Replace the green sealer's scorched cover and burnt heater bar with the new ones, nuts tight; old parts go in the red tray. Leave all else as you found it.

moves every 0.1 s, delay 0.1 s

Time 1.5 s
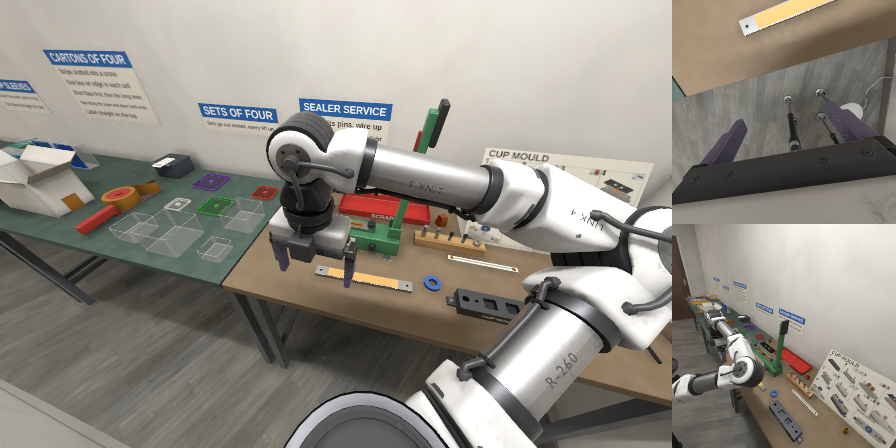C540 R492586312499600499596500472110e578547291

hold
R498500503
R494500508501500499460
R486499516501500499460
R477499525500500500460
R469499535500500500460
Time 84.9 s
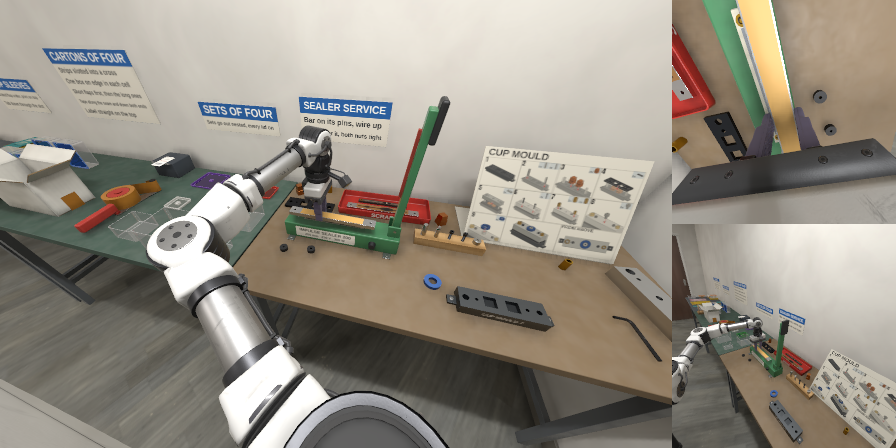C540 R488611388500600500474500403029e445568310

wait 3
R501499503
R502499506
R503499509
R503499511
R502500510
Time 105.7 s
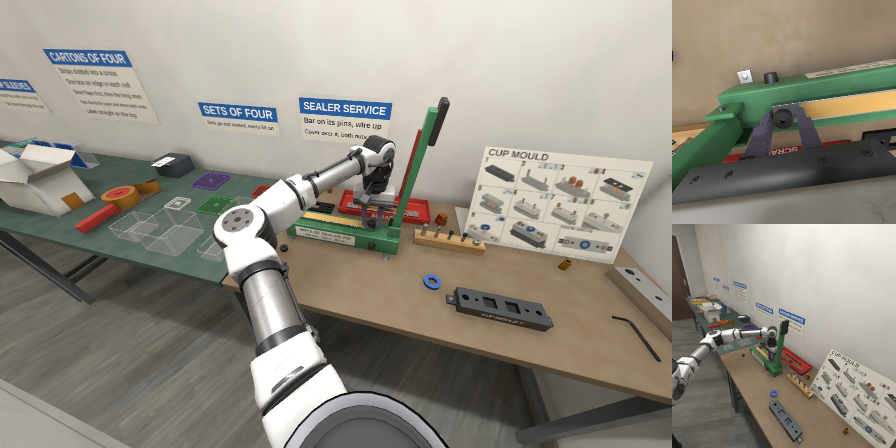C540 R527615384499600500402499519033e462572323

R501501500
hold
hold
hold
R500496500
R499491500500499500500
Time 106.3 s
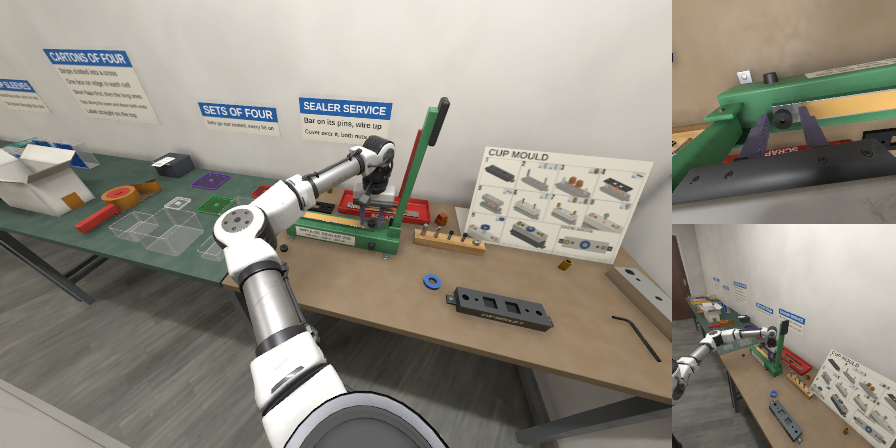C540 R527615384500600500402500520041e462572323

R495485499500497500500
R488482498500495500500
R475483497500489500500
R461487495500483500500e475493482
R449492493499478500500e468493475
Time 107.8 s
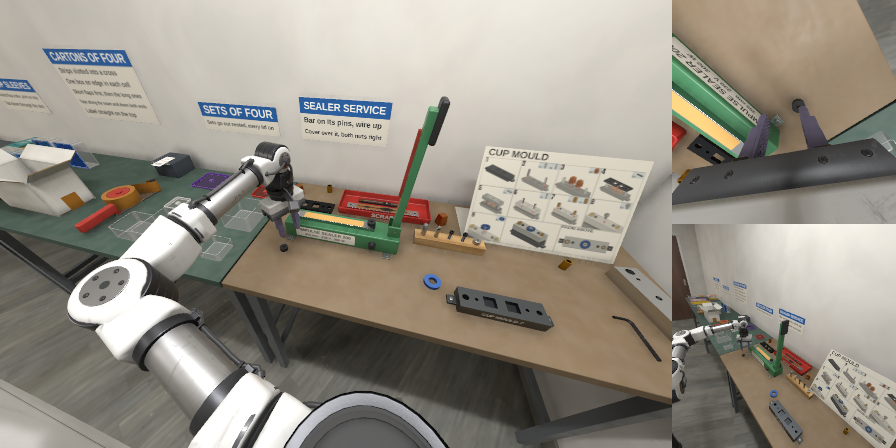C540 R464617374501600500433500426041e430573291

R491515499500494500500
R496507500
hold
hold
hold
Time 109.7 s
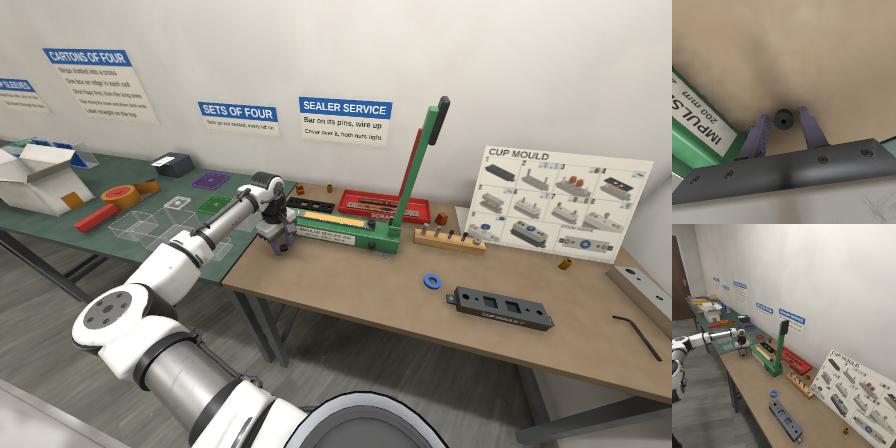C540 R458633373500600500442500419041e428582288

hold
hold
hold
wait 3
R500496500
R500491500500499500500
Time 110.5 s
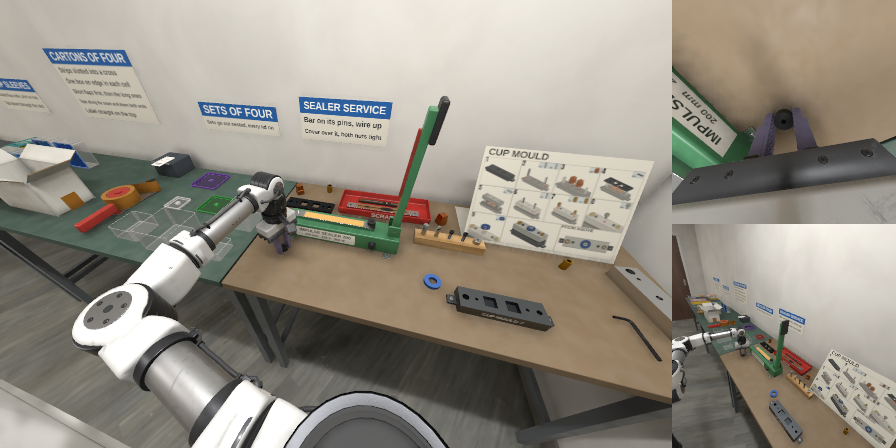C540 R458634373500600500442500419025e428582288

R501484502500495500500e501487501
R502479504500489500500
R503472508499480500500
R504467512499470500500
R506465515499461500500e512478517
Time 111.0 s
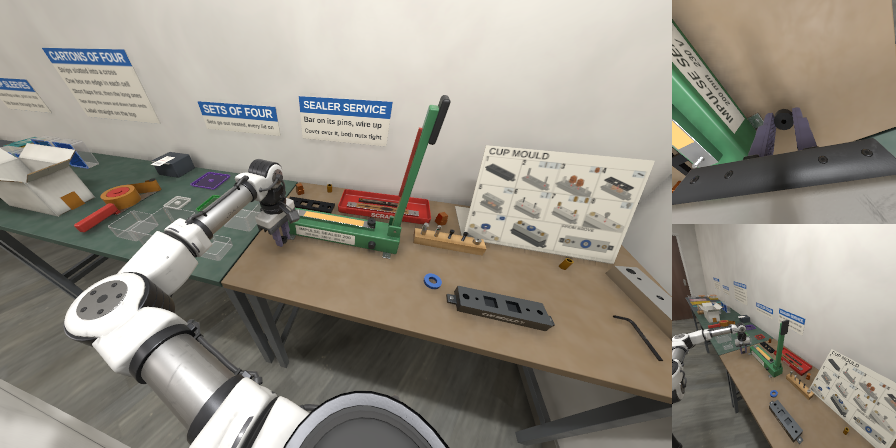C540 R459624375500600500456500410025e429576290

R507467518499455500500e514478518
R509471521499452500500e517480521
R510477525499452500500e520485524
R512486529499452500500e523488526
R513494530499453500500e525492528
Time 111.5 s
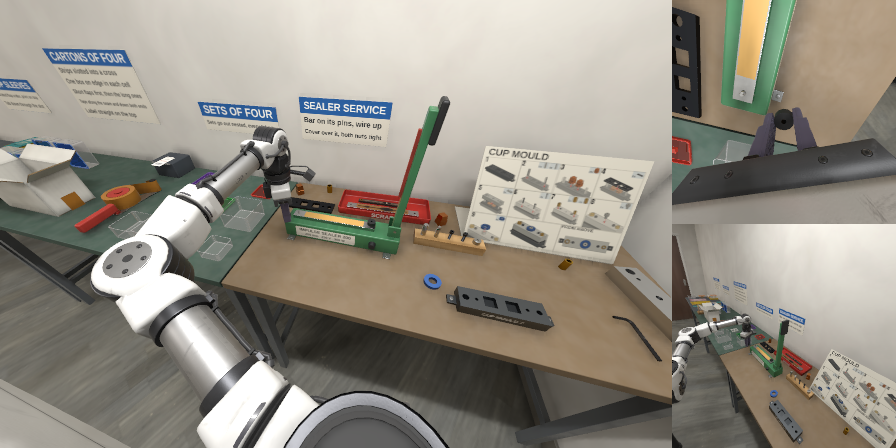C540 R463609383500600500525500403025e437567300

R512500528499460500500e523496523
R509504523500468500500e519499520
R506506515500479500500
R503506508500488500500
hold
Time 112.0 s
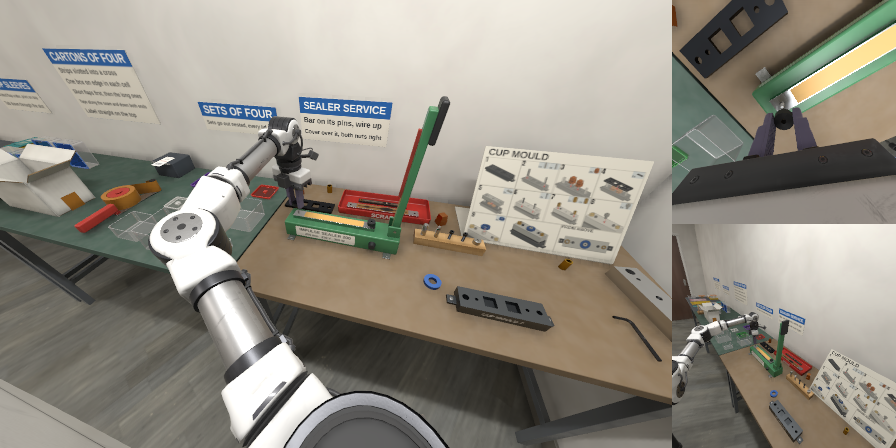C540 R468608398500600500584500446025e447565311

R500501501
hold
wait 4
R500501500
R499504500
R499507500500499500500
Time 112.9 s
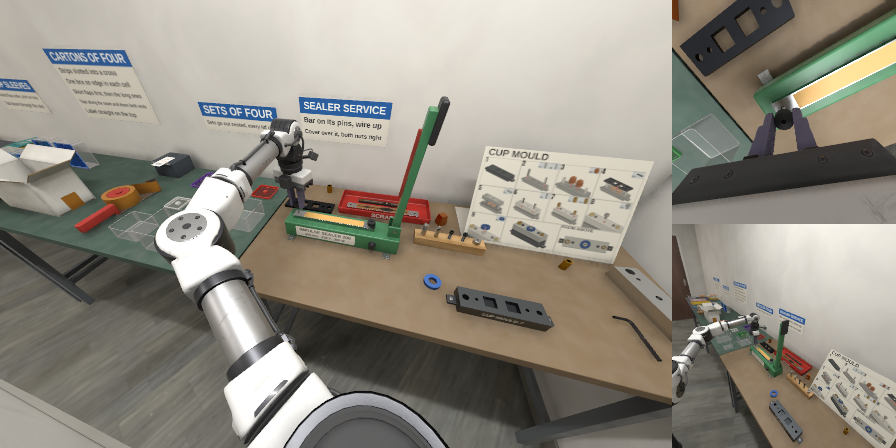C540 R469609399500600500586500449025e448566312

R499509499
R500510499
R500510499
R500508500
R500506500500504500500
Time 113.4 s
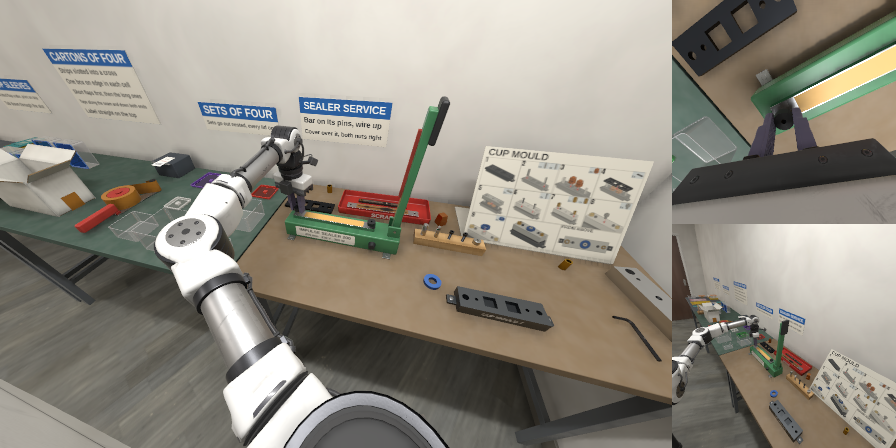C540 R468614398500600500587500450025e447568311

R499503500500525501500e501500501
R499502500501548500500
R499502500501560500500e500502500
R499502500502558501500
R499502500501537501500
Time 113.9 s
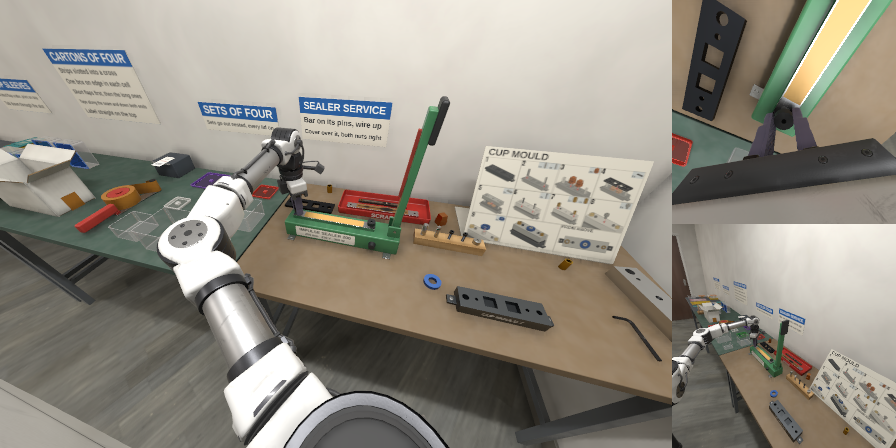C540 R468614399501600499536499407025e447569312

hold
R499501500501503500500
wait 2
R499501500500500500510
R499501500500500500504
hold
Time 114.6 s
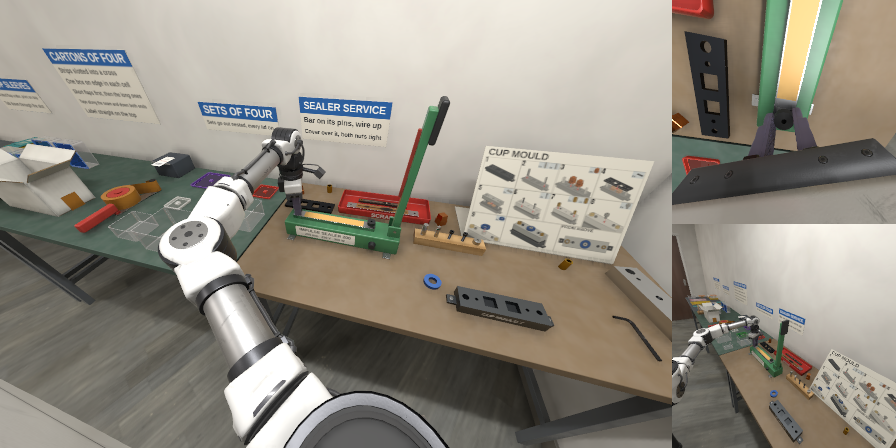C540 R468614399500600499514499401025e447570312

hold
hold
hold
R499500500
R492500502
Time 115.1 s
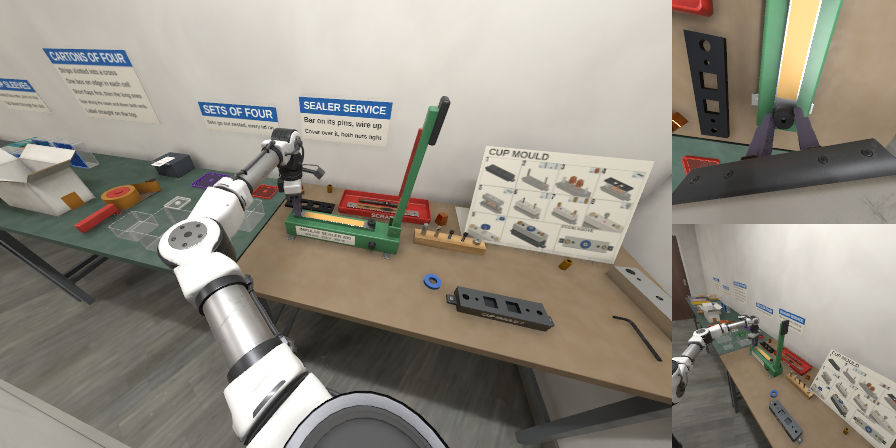C540 R468615399500600500514500401029e447570312

R486499502
R489499497
R497499493
R517500495e499496498
R530500501
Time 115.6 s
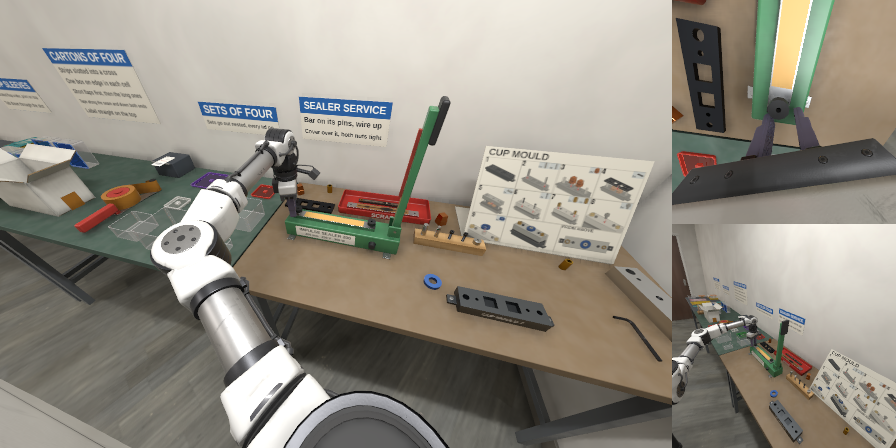C540 R465615397500600500515500401029e445570310

R527500507
R509499508
R484500505500500500500
R471501499
R474500494
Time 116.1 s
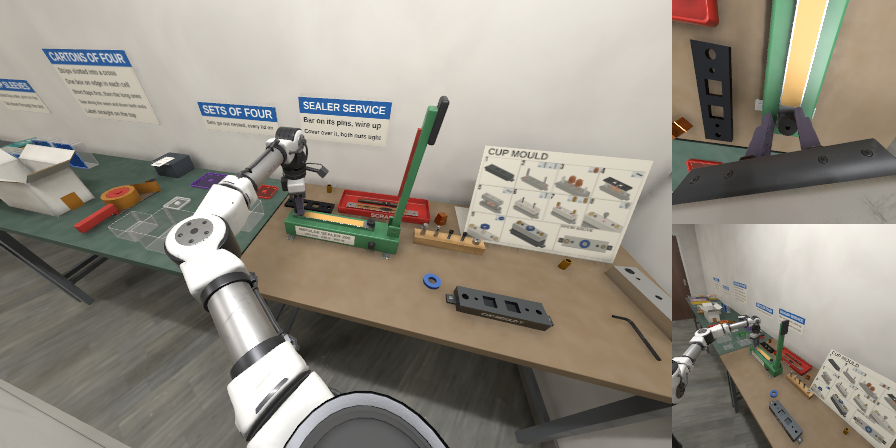C540 R469614399500600499514499401030e448570314

R492500492
R516500495e498497497
R529500501e507497506
R527500506e512499511
R509500508e511498510
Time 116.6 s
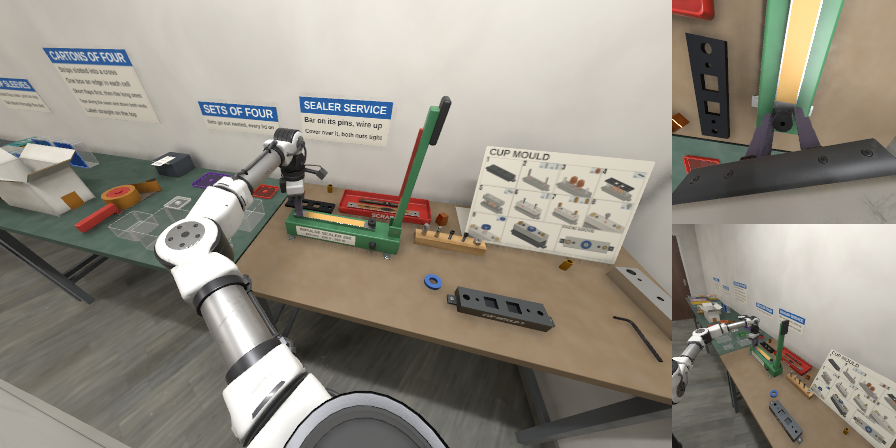C540 R471615398500600501515501401029e446569311

R484500505
R470500499
R474499494
R492499492
R516500495
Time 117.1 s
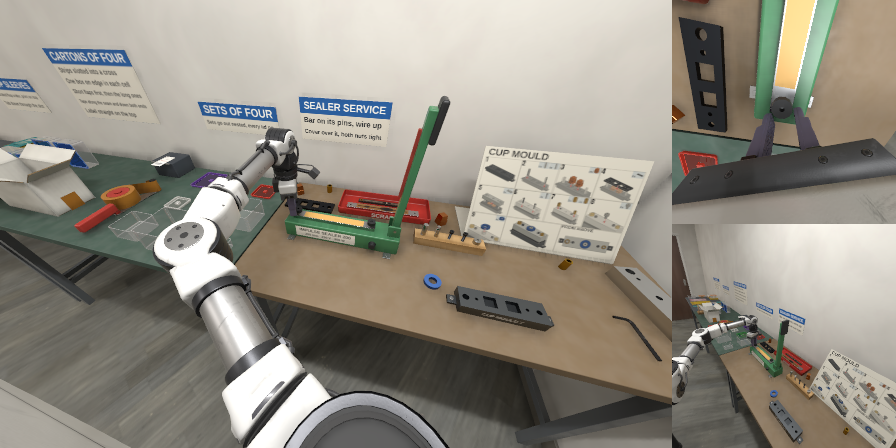C540 R465614398500600500515500401029e446570311

R529500501
R527500506
R509500508
R484500505e502498502
R471501499e493499494
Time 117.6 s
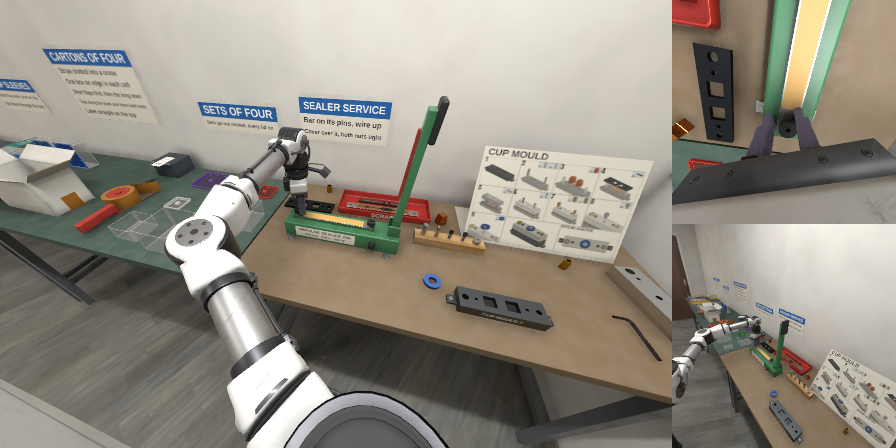C540 R472614400500600500514500401030e448570314

R473501494e488500490
R492500492e490500491
R516500495e498497497
R529499501
R526499506
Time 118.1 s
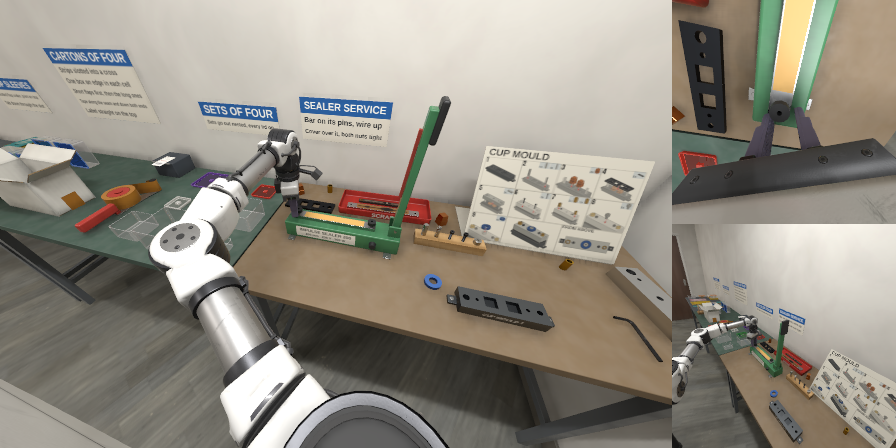C540 R468615398500600501515501401030e445569310

R509499508
R485499505
R471501499
R474501494
R492500492
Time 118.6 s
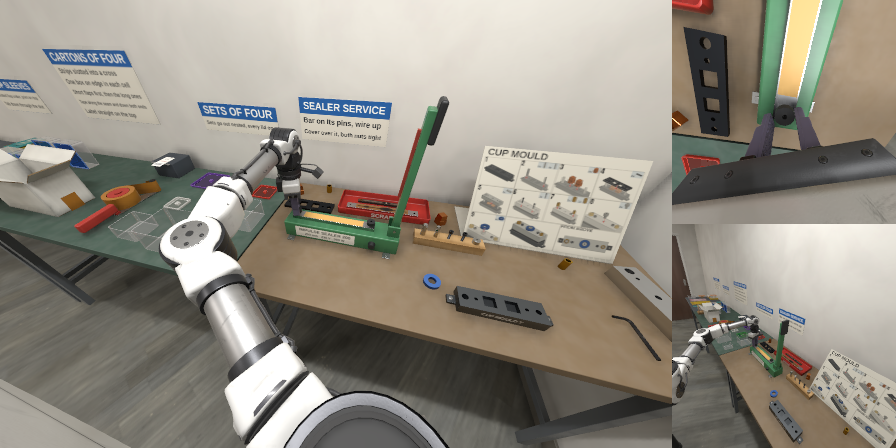C540 R467614399500600499515499401030e447570312

R516500495
R529500501e508497508
R526500506e513495512
R511500508e512497511
R501499507e507502507
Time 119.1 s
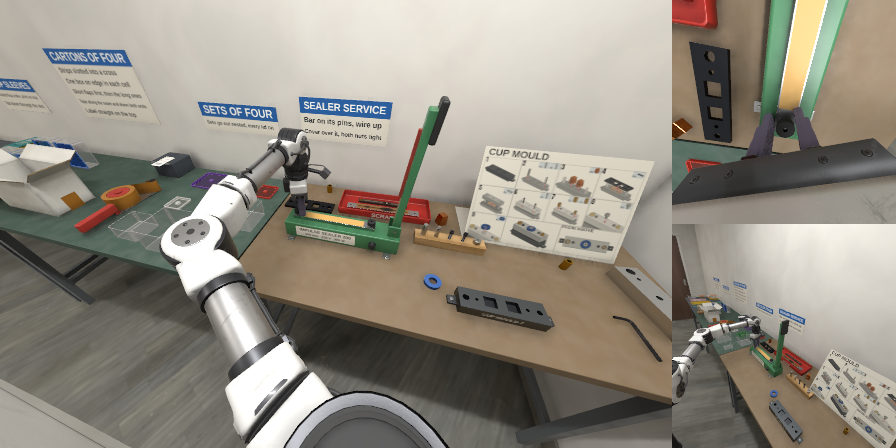C540 R472615399500600500515500401028e448569312

Re503502504
hold
hold
R483500499
R469500496
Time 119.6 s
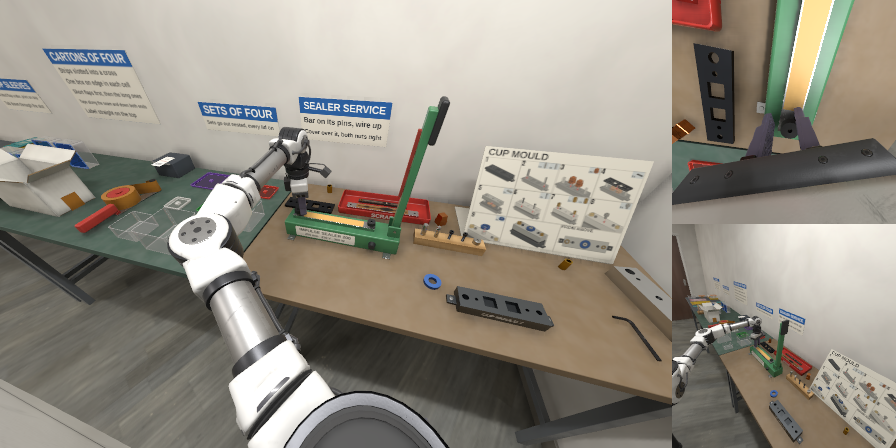C540 R472615400500600500514500401029e449570314

R471500493
R491499492
R516500495e499497499
R529500501e508495507
R526500506
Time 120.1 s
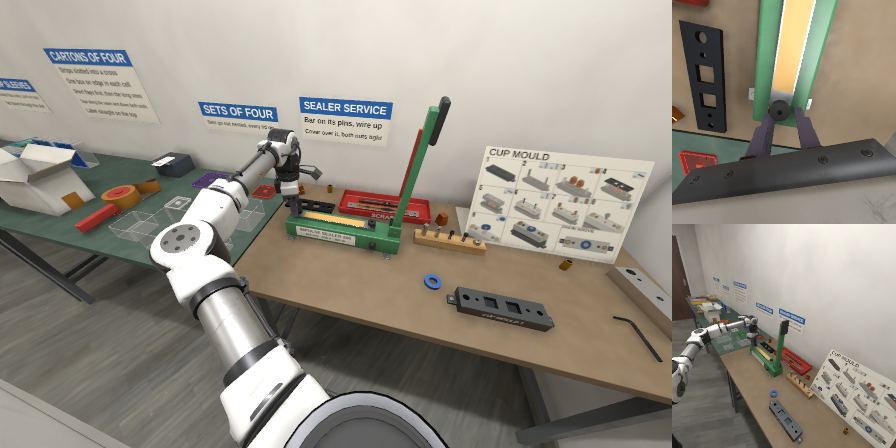C540 R468615398500600501515501401030e445570310

R508500508
R486500505
R471500499
R471500493
R483500491
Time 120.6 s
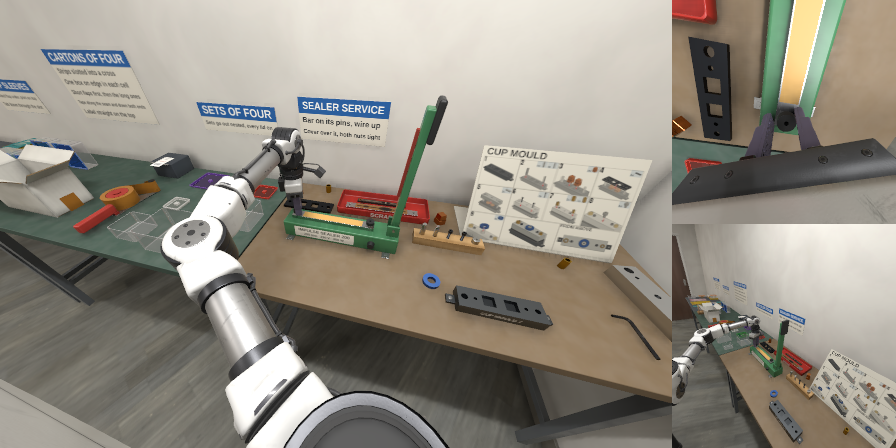C540 R466614399501600500515499401030e447570313

R513500495
R530500501e508498508
R529500508e513498512
R521500511e513499511
R488500505e502501503
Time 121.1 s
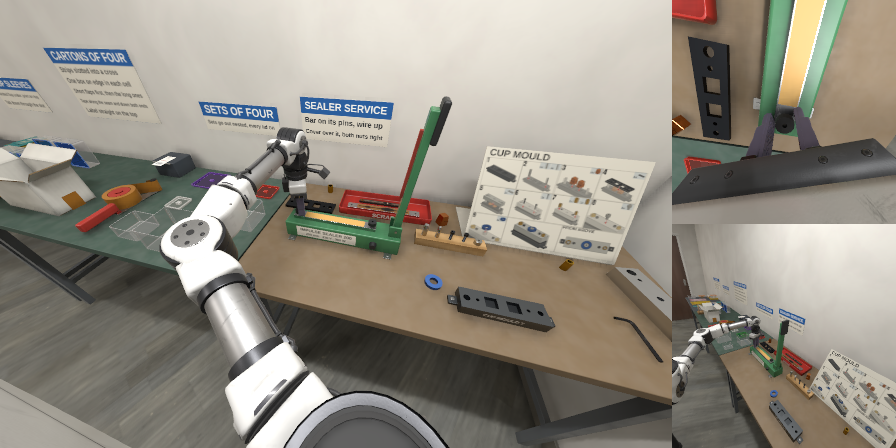C540 R472615399500600500515500401029e448570312

R470500498e492500493
R469500492
R475500488
R510500494
R530500502
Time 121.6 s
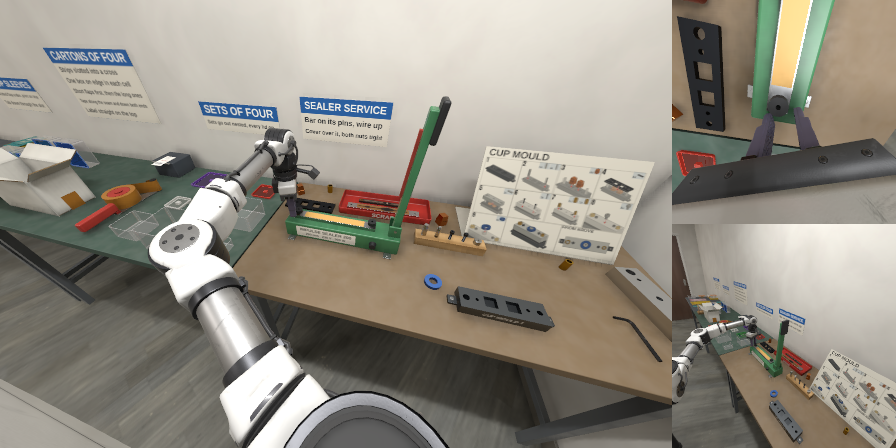C540 R465614397501600500515500401029e446570310

R529500508
R516501509
R487500505
R470501499e493498494
R470500493
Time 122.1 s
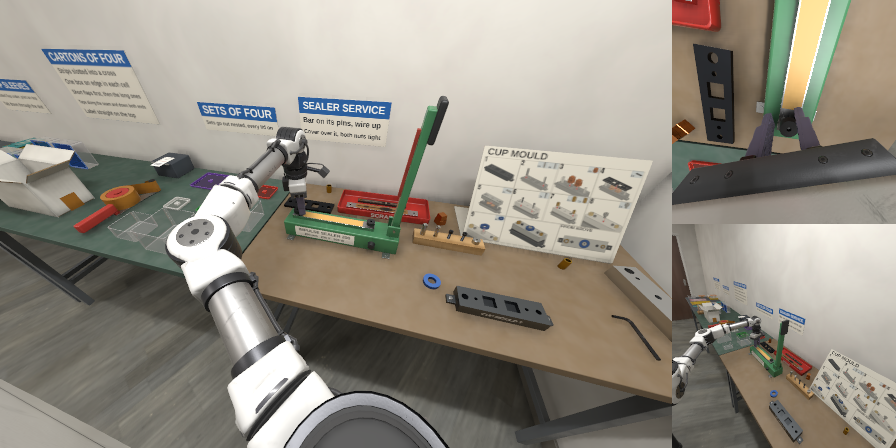C540 R471614400502600500514500401030e448570314

R479500490
R504501497
R515501504500501501472
R513501505
R505501502500500500500
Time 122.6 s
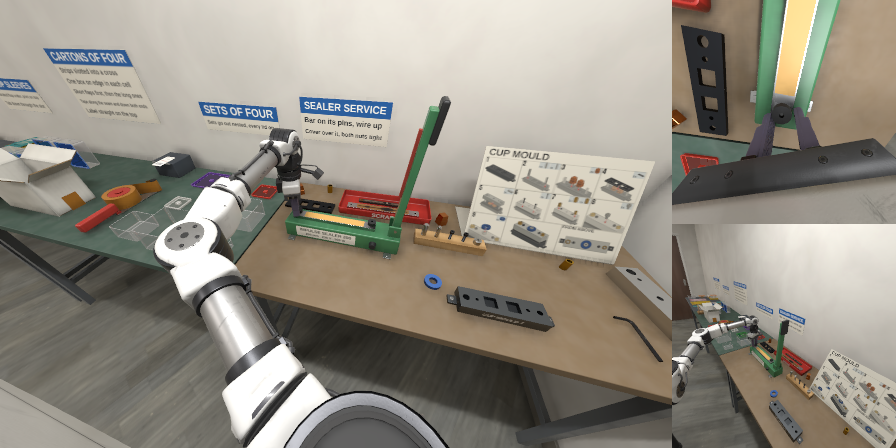C540 R468615398500600500514500401029e446570311

hold
hold
hold
R500500500500504500500
R500500500501525500500
R500500500501548500500e500500500
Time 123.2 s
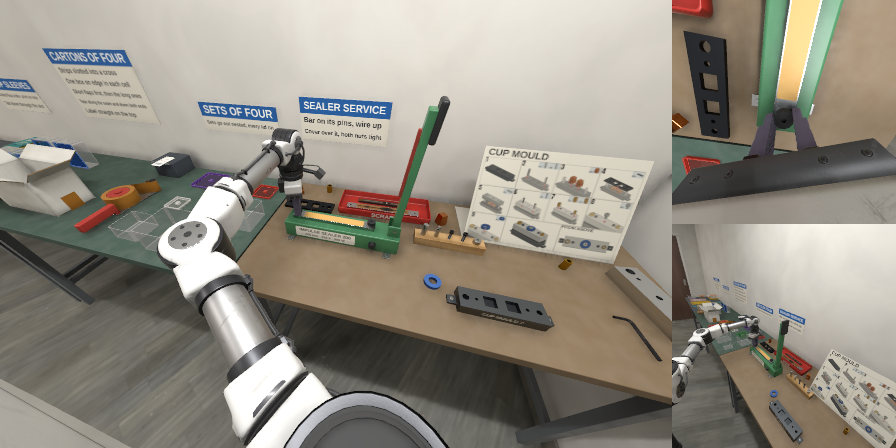C540 R468615399500600500513500401025e447570312

R500500500501561500500
R501500500501559501500e501500501
R500500499501538500500
R500500499501516500500
hold
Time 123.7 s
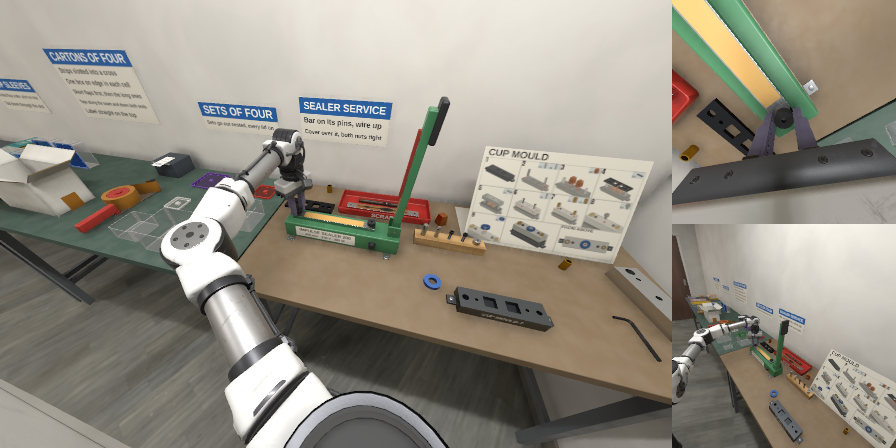C540 R468615399500600499434499424025e447571312

hold
R500500499500501500516
hold
hold
hold
hold
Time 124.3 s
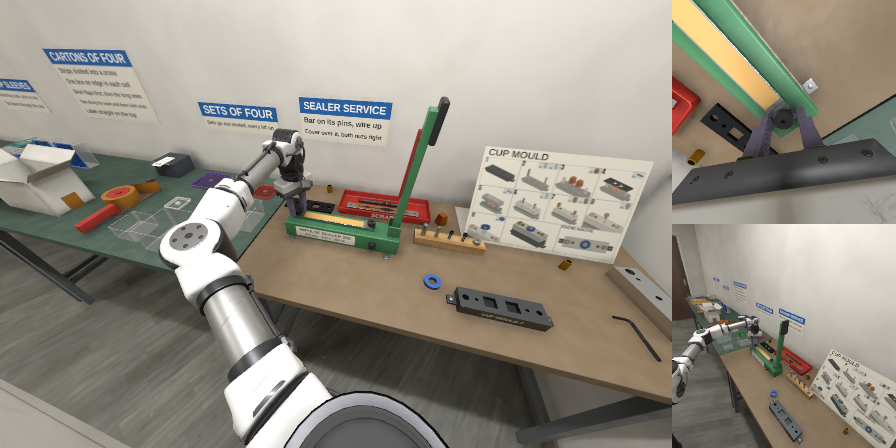C540 R468615398500600500432500427041e447571312

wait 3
R500496501
R499491500
R499484498
R497478495500500500529
R492471488
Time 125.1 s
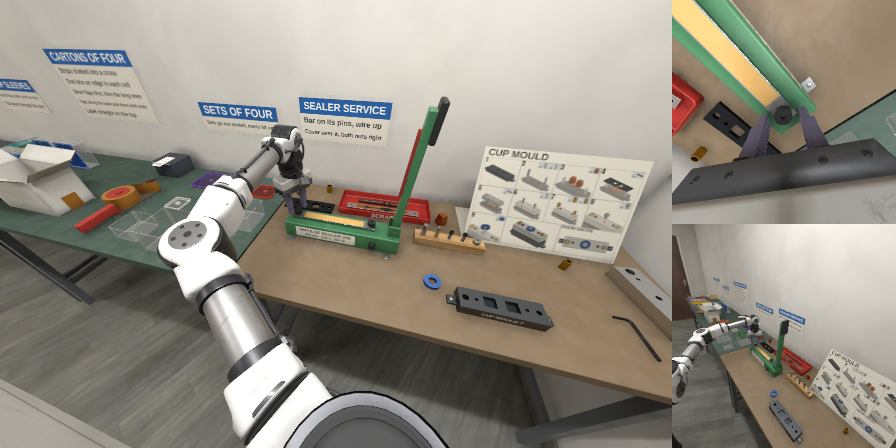C540 R468613398500600500432500427041e447569312

R487466481e488482483
R482463472e482480474
R479463466e479482469
R479467465e480485470
R482473470e484489473
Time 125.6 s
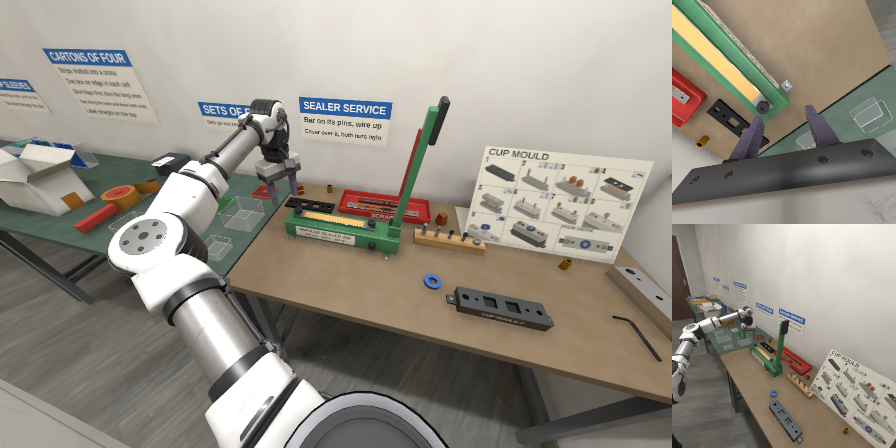C540 R461594386499600500432500427065e440560302

R487481479e490492482
R491488487e495495490
R496494494e498497495
hold
hold
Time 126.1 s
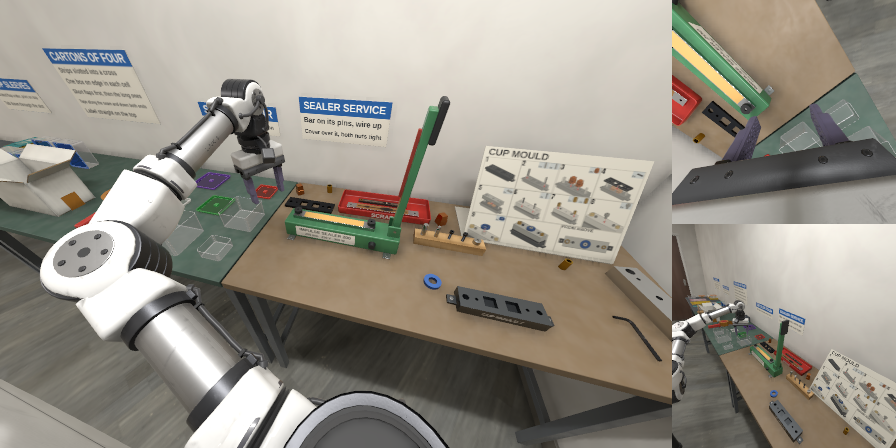C540 R455585376500600500432500427070e435556293

hold
hold
hold
hold
hold
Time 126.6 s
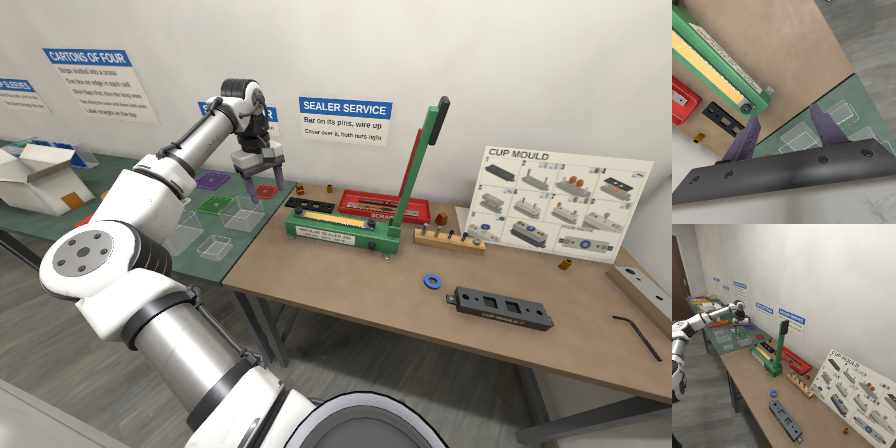C540 R455585376500600500432499427070e435556293

hold
hold
hold
hold
hold
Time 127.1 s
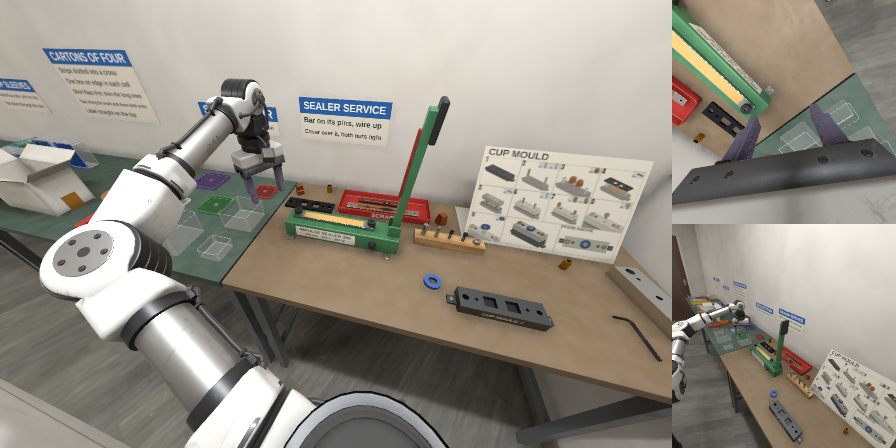C540 R455585376500600500432499427070e435556293

done
